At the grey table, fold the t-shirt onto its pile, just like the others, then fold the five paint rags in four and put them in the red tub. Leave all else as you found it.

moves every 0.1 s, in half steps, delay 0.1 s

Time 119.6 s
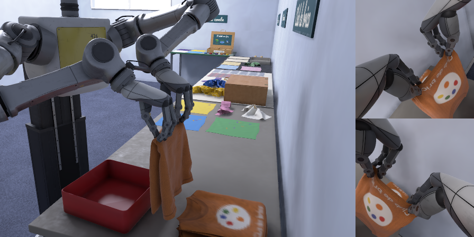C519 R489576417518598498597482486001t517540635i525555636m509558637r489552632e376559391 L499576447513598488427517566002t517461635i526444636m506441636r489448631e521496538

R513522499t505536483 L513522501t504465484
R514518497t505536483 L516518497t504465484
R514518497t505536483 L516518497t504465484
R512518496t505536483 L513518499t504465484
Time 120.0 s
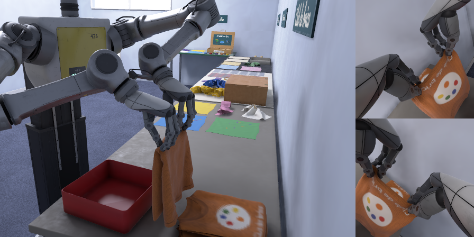C519 R492580416517598498598483486001t517540635i525555636m509558637r489552632e378561392 L502581447513598488427517566002t517461635i526444636m506441636r489448631e522499538

R514516497t505536483 L515514499t504465484
R519510496t505536483 L520510499t504465484e501502503
R520506497t505536483 L522508498t504465484
R520504497t505536483 L523506496t504465484
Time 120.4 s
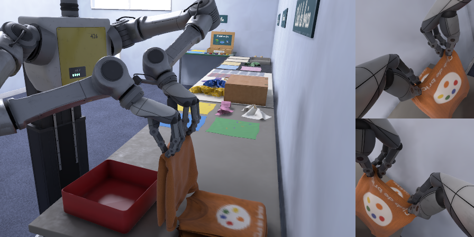C519 R496583415517598498598483486001t517540635i525555636m509558637r489552632e381563393 L506583446513598488427517566002t517461635i526444636m506441636r489448631e522501538

R521506495t505536483 L523506496t504465484
R521506495t505536483 L521506495t504465484
R521506495t505536483 L521504495t504465484
R521506495498500499500t505536483 L520504497t504465484
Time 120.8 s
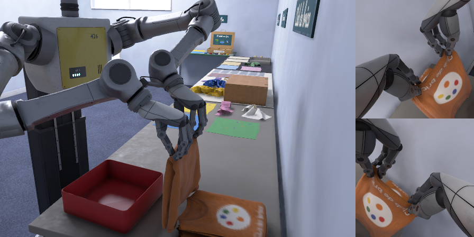C519 R500584413517598498598483486001t517540635i525555636m509558637r489552632e384563394 L510585444513599488427517566002t517461635i526444636m506441636r489448631e523502539

R519508494t505536483 L520506497t504465484
R519510496t505536483 L520512497t504465484
R516514497t505536483 L520514497t504465484
R517516496t505536483 L518514498t504465484e501506498
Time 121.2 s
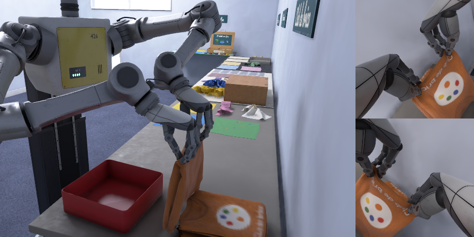C519 R505586412517598498598482486001t517540635i525555636m509558637r489552632e388564395 L515587442513598488427517566002t517461635i526444636m506441636r489448631e524505540

R517514496t505536483 L516514497t504465484
R517512496t505536483 L519514496t504465484
R516514497t505536483 L518516498t504465484
R519514496t505536483 L518514498t504465484
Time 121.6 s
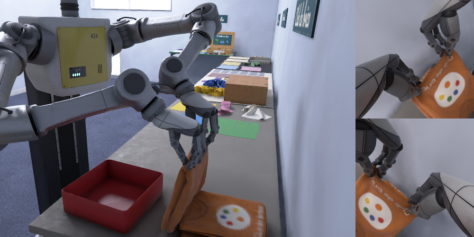C519 R509590410517598498598482486001t517540635i525555636m509558637r489552632e391565396 L519590441513598488427517566002t517461635i526444636m506441636r489448631e524507539

R519514496t505536483 L518514498t504465484
R517514496t505536483 L518516498t504465484
R516516497t505536483 L518516498t504465484
R517516496t505536483 L519514496t504465484
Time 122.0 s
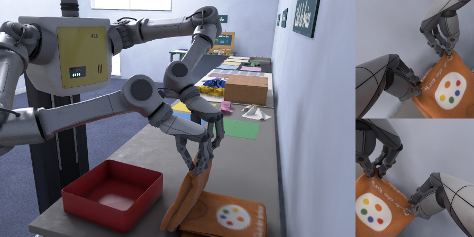C519 R513593409517598498598483486001t517540635i525555636m509558637r489552632e394567398 L523593440513599488427517566002t517461635i526444636m506441636r489448631e525510539

R517514496t505536483 L519514496t504465484
R516514497t505536483 L516516497t504465484e498504495
R514516497t505536483e518496503 L516516497t504465484e498506495
R514518497t505536483 L516516497t504465484
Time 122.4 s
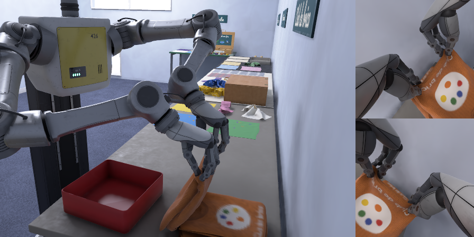C519 R517596408517598498598483486001t517540635i525555636m509558637r489552632e397567399 L527596439513598488427517566002t517461635i526444636m506441636r489448631e525512538

R515516495t505536483 L515516499t504465484
R516516497t505536483 L515518499t504465484
R514516497t505536483 L518518498t504465484
R514518497t505536483 L516518497t504465484
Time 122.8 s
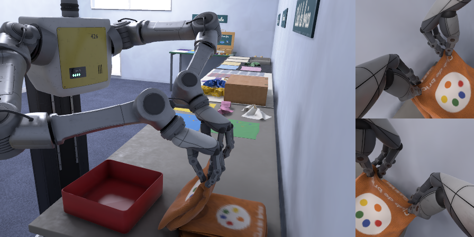C519 R520600407517598498598482486001t517540635i525555636m509558637r489552632e400568400 L530600438513598488427517566002t517461635i526444636m506441636r489448631e525515538

R514518497t505536483 L516516497t504465484
R514516497t505536483 L516516497t504465484
R514516497t505536483 L516518497t504465484
R517518496t505536483 L515518499t504465484
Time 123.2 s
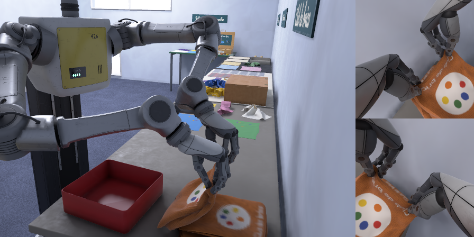C519 R524603405517598498598482486001t517540635i525555636m509558637r489552632e403569402 L534603436513598488427517566002t517461635i526444636m506441636r489448631e525519538

R511514498t505536483 L513514501t504465484
R504506501t505536483 Lt504465484
Rt505536483 Lt504465484
Rt505536483 Lt504465484
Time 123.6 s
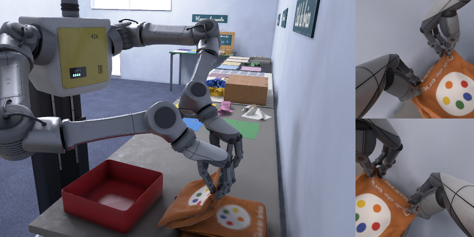C519 R526606405517598498598483486001t517540635i525555636m509558637r489552632e404570403 L536606436513598488427517566002t517461635i526444636m506441636r489448631e525520538

Rt505536483 Lt504465484
Rt505536483 Lt504465484
Rt505536483 Lt504465484
Rt505536483 Lt504465484
R499500502t505536483 L501500503t504465484
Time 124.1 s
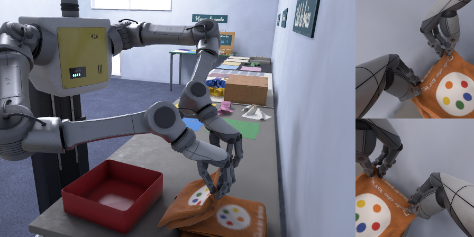C519 R526605405518598498597482486001t517540635i525555636m509558637r489552632e404570403 L536606436513598488427517566002t517461635i526444636m506441636r489448631e525520538

R504502500t505536483 L506502502t504465484
R511504498t505536483 L511504500t504465484
R514504497t505536483 L514506497t504465484e497500492
R517504496t505536483 L516506497t504465484
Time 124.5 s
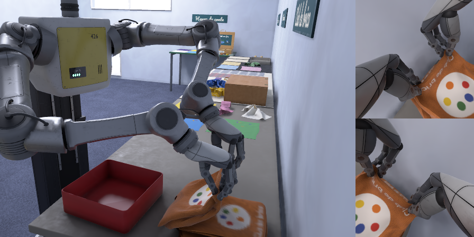C519 R528606404517598498598482486001t517540635i525555636m509558637r489552632e406570404 L538606435513598488427517566002t517461635i526444636m506441636r489448631e525521537

R517506496t505536483 L516506497t504465484
R514506497t505536483 L516506497t504465484
R514504497t505536483 L516504497t504465484
R514504497t505536483 L516504497t504465484
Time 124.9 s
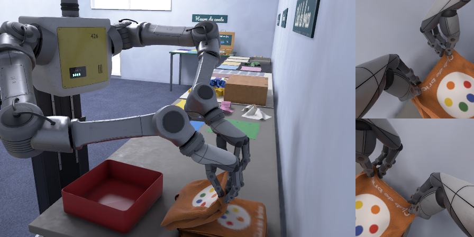C519 R531607403517598498598482486001t517540635i525555636m509558637r489552632e409569405 L541607434513598488427517566002t517461635i526444636m506441636r489448631e525522537

R514506497t505536483 L516506497t504465484
R514506497t505536483 L516506497t504465484
R514506497t505536483 L516504497t504465484
R514506497t505536483 L516504497t504465484
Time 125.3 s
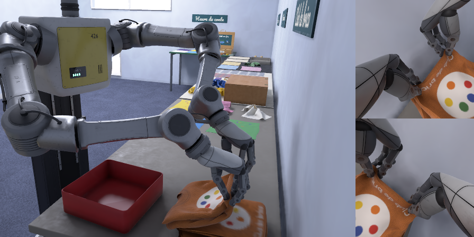C519 R535608402517598498598482486001t517540635i525555636m509558637r489552632e412569406 L545609433513598488427517566002t517461635i526444636m506441636r489448631e524523536

R514508497t505536483 L513508499t504465484
R514510497t505536483 L513510499t504465484
R512512496t505536483 L511512498t504465484e495510490
R511512498499500497500t505536483 L511514498499500497500t504465484e494510487
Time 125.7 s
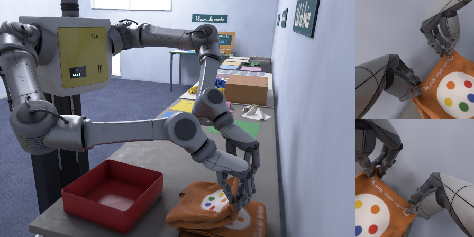C519 R538610401517598498598483486001t517540635i525555636m509558637r489552632e415568408 L548610432513599488427517566002t517461635i526444636m506441636r489448631e524525535

R511512498t505536483 L511512498t504465484
R510512497t505536483 L513512499499500497500t504465484
R511512498499500497500t505536483 L513514499t504465484
R511514498t505536483 L513514499499500497500t504465484
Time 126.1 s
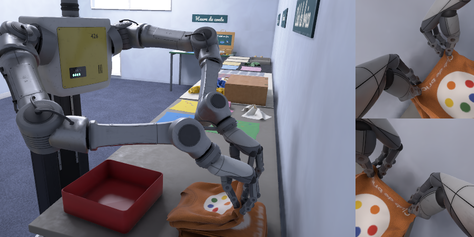C519 R541613400518598498597481487001t517540635i525555636m509558637r489552632e418569410 L551613431514598488427519566002t517461635i526444636m506441636r489448631e523527534

R511514498t505536483 L511512498t504465484
R512512496499502497500t505536483 L511512498t504465484
R510512495t505536483 L511512498499502497500t504465484
R511512498499500497500t505536483 L513514501t504465484
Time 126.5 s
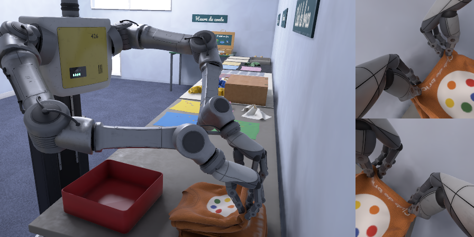C519 R544616399520598497597480486001t517540635i525555636m509558637r489552632e421570413 L554616429515598487427520566002t517461635i526444636m506441636r489448631e523531533

R511514498t505536483 L513514501499500497500t504465484
R510516497498500499500t505536483 L511516500t504465484
R507516498497500497500t505536483 L509518499499500497500t504465484
R507516498t505536483 L509518499t504465484
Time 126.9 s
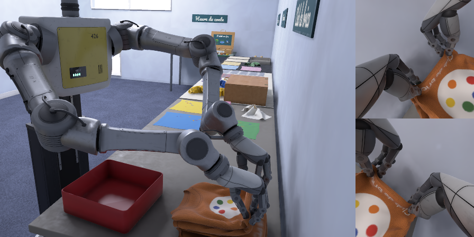C519 R547619398521598497597479487001t517540635i525555636m509558637r489552632e424570415 L557619429516598487427521566002t517461635i526444636m506441636r489448631e522534532

R507518498t505536483 L509516499499500497500t504465484
R509516499t505536483 L509518499t504465484
R509518499499500497500t505536483 L509518499499500497500t504465484
R507518498t505536483 L509516499t504465484
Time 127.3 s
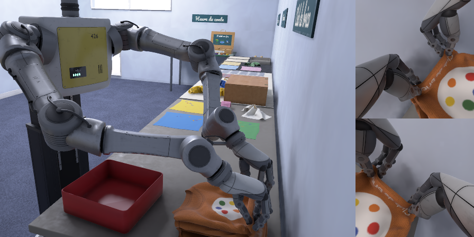C519 R549623397522597496597477487001t517540635i525555636m509558637r489552632e427570418 L559623428518598487428522565002t517461635i526444636m506441636r489448631e520540531

R507518498499500497500t505536483 L509516499499500497500t504465484
R507516498t505536483 L509516499t504465484e489516489
R504510500t505536483 L506512502t504465484e492510486
R500504500498502499500t505536483 L501504503t504465484
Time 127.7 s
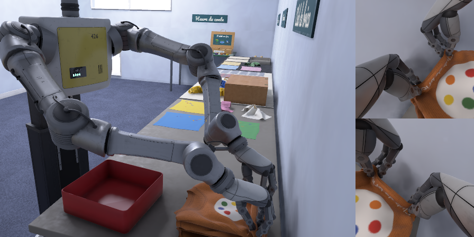C519 R551626396523597496596476487001t517540635i525555636m509558637r489552632e429571421 L561626427518597486428523565002t517461635i526444636m506441636r489448631e519542530

R497500501t505536483 Lt504465484
Rt505536483 Lt504465484
Rt505536483 L499502502501500498500t504465484
Rt505536483 Lt504465484
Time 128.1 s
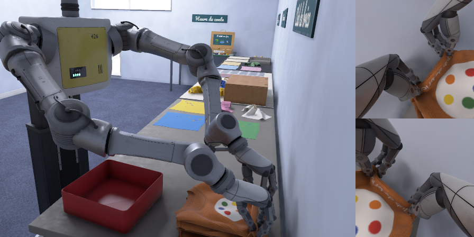C519 R551626396523597495596476486001t517540635i525555636m509558637r489552632e430571421 L561626427519597486428523565002t517461635i526444636m506441636r489448631e519542530

R497504503t505536483 L499504504t504465484
R499506504t505536483 L500506506t504465484
R498508506t505536483 L498510506t504465484
R496510505t505536483 L499510504t504465484
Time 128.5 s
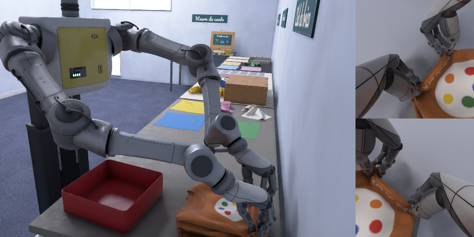C519 R552627397523597495596476486001t517540635i525555636m509558637r489552632e430571422 L561627428519597486428523565002t517461635i526443636m506441636r489448631e519543529

R497510503t505536483 L499512504t504465484
R497510503t505536483 L498512506t504465484
R497508503t505536483 L498510506t504465484
Rt505536483 Lt504465484
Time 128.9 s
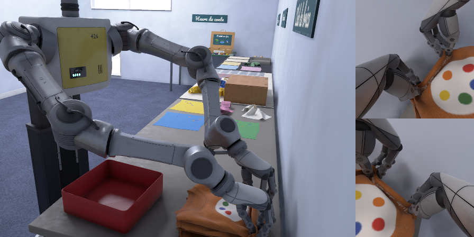C519 R552629397524597495596476486001t517540635i525555636m509558637r489552632e431572423 L561629428519597486428523565002t517461635i526443636m506441636r489448631e519545529

R497506503t505536483 Lt504465484
Rt505536483 Lt504465484
Rt505536483 Lt504465484
Rt505536483 Lt504465484
Rt504532486i495482492m497489494r500502500 L499504502t504469486i495520491m500510495r500499500
R499504502t501515493i498496497m498499496r500508500 L502504501t501485494i498505497m500501498r500491501
R502504501t499495499i499514501m499510498r500519500 L504502501t499505499i499489499m500490499r500483501
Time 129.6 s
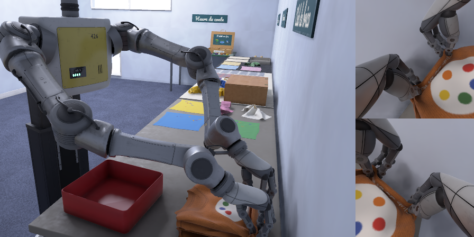C519 R552629397524597495596476486001t517540635i528554636m508559637r489553632e431572423 L562629428519597486428523565002t517460635i525443637m507440636r489447631e518545529

R502504501t498487499i497513499m498511498r500515500 L506502502t498512500i500485499m500488499r500479501
R504500501t497485501i498515499m498513500r500508499 L506502500t498514500i500485498m500488499r500488499
R504500501t498486501m499507501r500507500 L504502500t498513500i500490499m500493500r500494499
R502500501t498489500i500505500 L502500501t498511500i500497500m500498500
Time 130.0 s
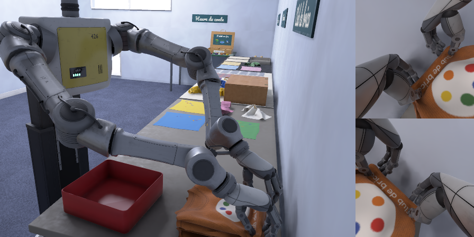C519 R553629396523597495596476486021t516533633i525569635m506571635r489569631e432571424 L563629428519597487428523565023t516467634i525428635m507428635r489427632e518545529

R500500500t499491500 L502500501t498509500i500501500
R502500501r500501500 L504502501t499507501i500502501m500501500
R502500501i500499500 L504502500
R502500501t499496501 L504502500i500501500
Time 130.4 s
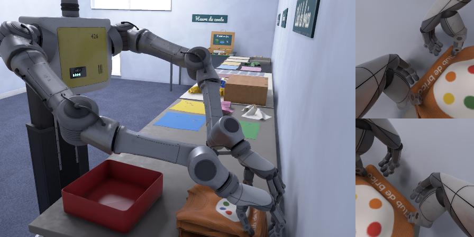C519 R554629396523597495596476486033t514525633i525574635m506574636r489574631e435569426 L564629427519597487428523565033t514475633i525426636m507426635r489425631e518546528

R502500501 L504502501t499503501
R502498501t500499501 L504500501t500501501
R499494502t500500501 L504494501t500500501
R499488502t500501501 L503488503
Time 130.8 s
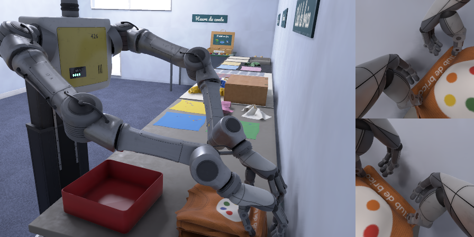C519 R555628396523597495596476486035t514523634i525573635m506574636r489574631e437568427 L565629427519597487428523565034t514476634i525427635m507426635r489425631e517546528

R497484501t500502500 L501486503t500498500
R497482503t500503500 L499486502
R496484505t501503500 L497484501t500497500
R496484505 L499484502
